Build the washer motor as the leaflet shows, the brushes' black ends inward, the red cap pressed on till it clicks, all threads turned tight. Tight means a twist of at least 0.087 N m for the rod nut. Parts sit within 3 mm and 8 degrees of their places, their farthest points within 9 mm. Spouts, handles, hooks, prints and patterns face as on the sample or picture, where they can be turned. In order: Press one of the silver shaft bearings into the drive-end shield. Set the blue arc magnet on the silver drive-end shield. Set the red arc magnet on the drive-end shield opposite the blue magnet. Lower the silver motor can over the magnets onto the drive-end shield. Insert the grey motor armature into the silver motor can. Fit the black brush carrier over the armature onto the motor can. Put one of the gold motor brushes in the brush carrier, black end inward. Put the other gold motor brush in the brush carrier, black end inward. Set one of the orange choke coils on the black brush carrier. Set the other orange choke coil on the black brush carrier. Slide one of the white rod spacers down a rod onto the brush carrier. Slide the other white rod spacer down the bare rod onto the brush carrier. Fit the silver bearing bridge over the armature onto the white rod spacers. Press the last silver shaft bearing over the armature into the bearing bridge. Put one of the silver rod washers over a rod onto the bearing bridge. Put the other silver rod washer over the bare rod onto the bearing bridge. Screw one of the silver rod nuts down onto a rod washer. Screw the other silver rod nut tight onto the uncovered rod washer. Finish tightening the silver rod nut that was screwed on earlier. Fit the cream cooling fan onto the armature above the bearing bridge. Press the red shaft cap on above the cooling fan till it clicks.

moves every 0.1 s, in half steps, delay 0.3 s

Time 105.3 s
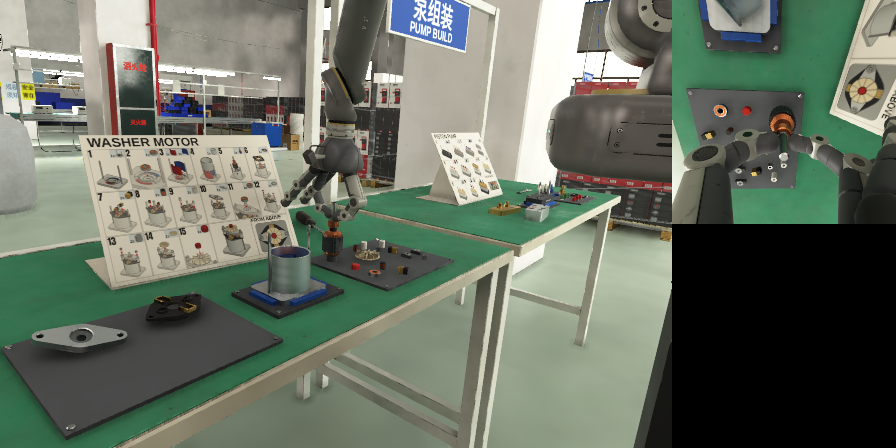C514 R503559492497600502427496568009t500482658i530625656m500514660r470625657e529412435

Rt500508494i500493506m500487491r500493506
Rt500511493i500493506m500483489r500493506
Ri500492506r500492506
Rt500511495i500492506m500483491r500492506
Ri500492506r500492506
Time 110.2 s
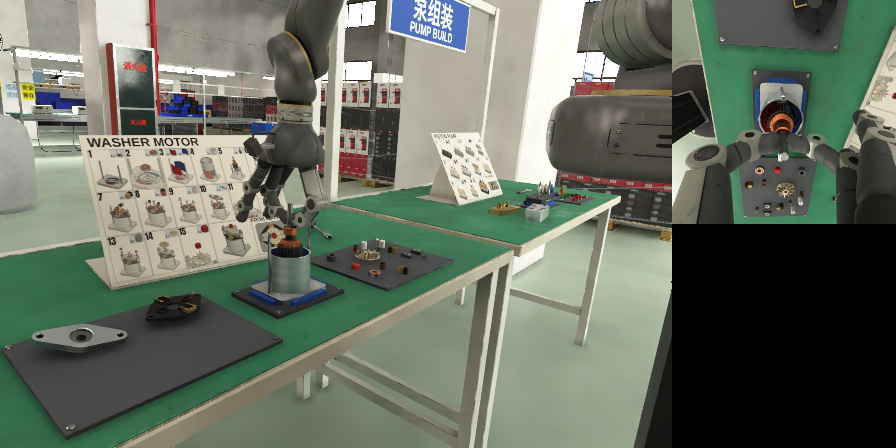C514 R483552445497600503426496568004t500484657i530598676m500511660r470594676e526403401

R500508500
R500508500
R502508500
R502506500
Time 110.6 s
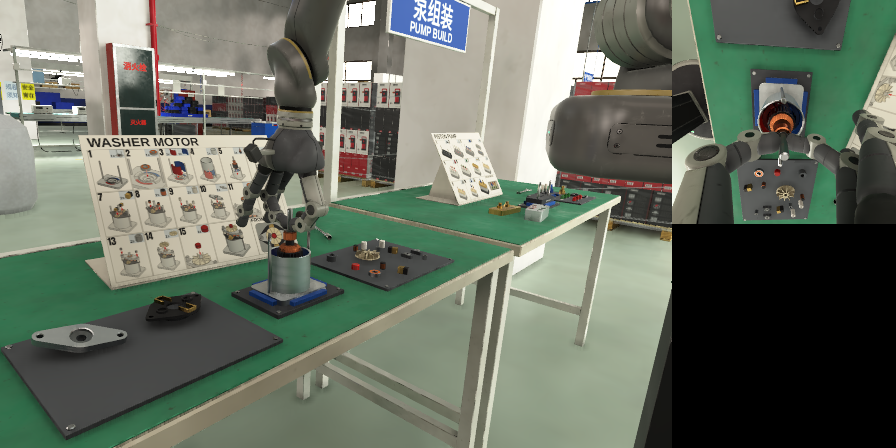C514 R483554445497600503426496568004t500484657i530598676m500511660r470594676e525404402

R500508500
R500508500
R502512500
R502516500
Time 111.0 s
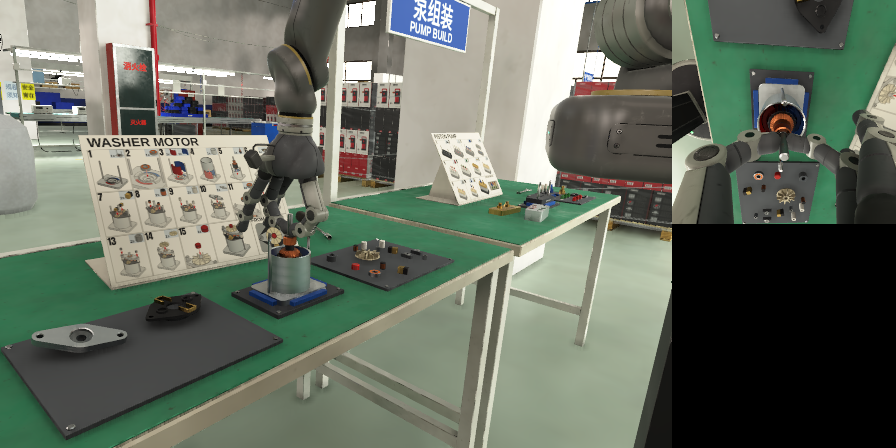C514 R483556445497600503426496568004t500485657i530598676m500512660r470594676e524405403

R500516500
R500520498
R502522498500500500500
R502522498
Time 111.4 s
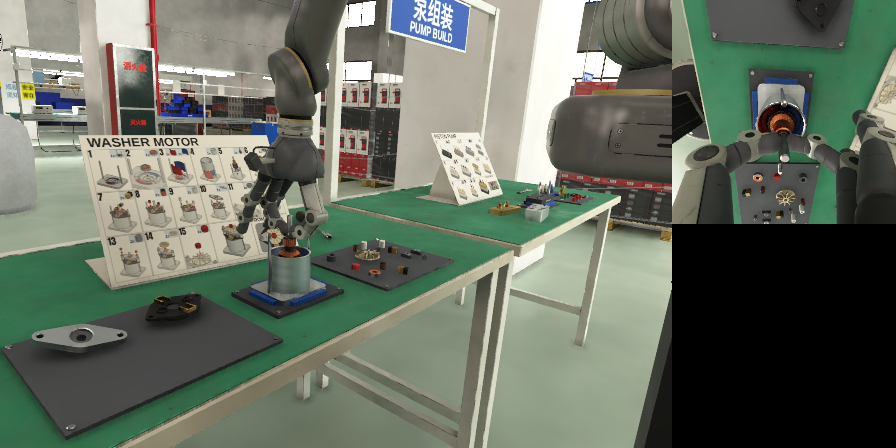C514 R483557446497600503427495568004t500485656i530598676m500512659r470594676e523406404

R502520498
hold
hold
R500506500
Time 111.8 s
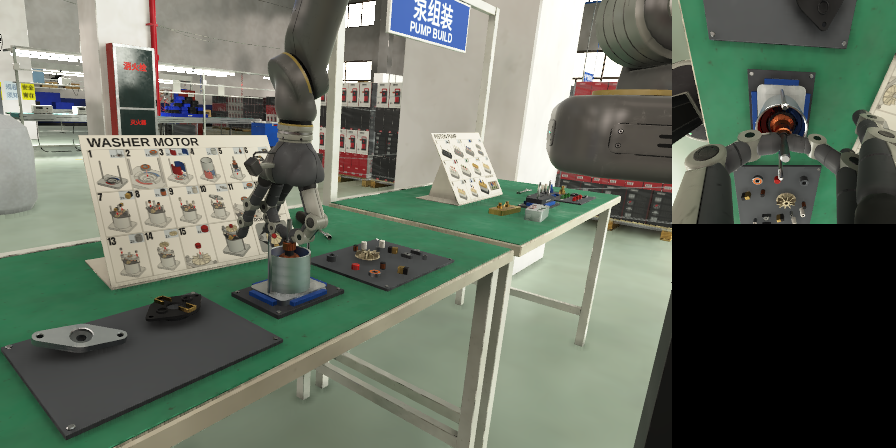C514 R483559445497600503427495568004t500485656i530598676m500512659r470594676e522407404

R500498500t500507497m500486493
R500498500t500503499m500495498
R502498500t500500499m500501500
Rt500498499m500502500
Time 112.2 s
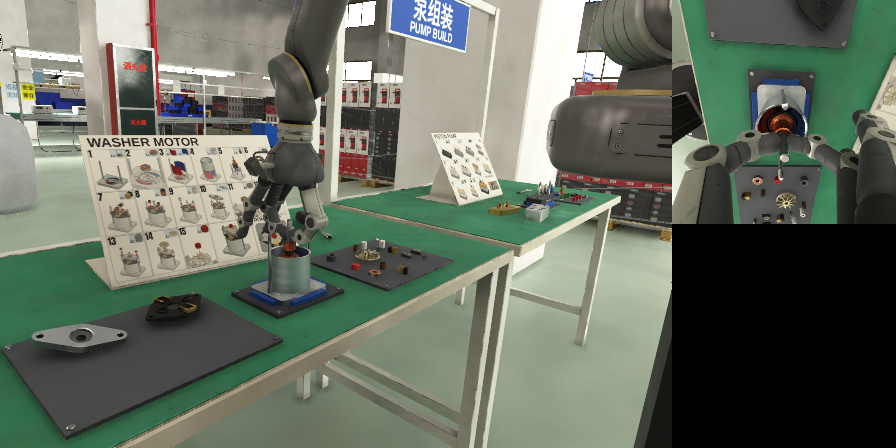C514 R483559445497600503427495568004t500485656i530598676m500512659r470594676e522407404

Rt500497499m500503499
Rt500496499m500503499
Rt500494501i500513492m500506500r500514493
Rt500496501i500520487m500505501r500517491
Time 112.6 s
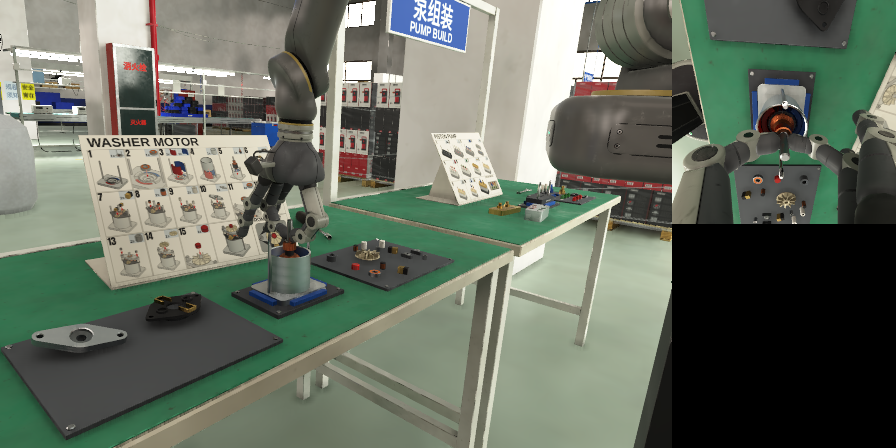C514 R483559445497600503427495568008t500483656i530598676m500514659r470594676e523407404

Ri500520487r500521488
Rt500499501i500515489r500515490
Ri500509493r500512491
Ri500505495r500509493
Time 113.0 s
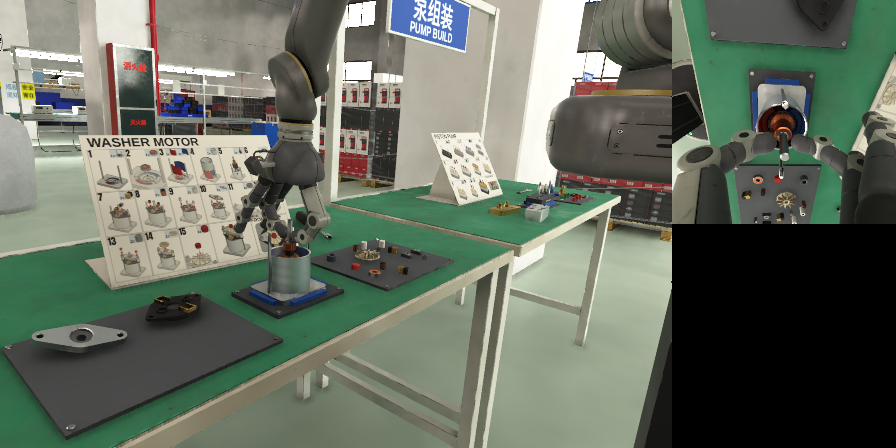C514 R483559445497600503427495568018t500478657i530611667m500519659r470607670e523407404

R500498500i500503497
R500490500i500501499r500504497
R500480500i500505496
R500470500498500498500i500505496
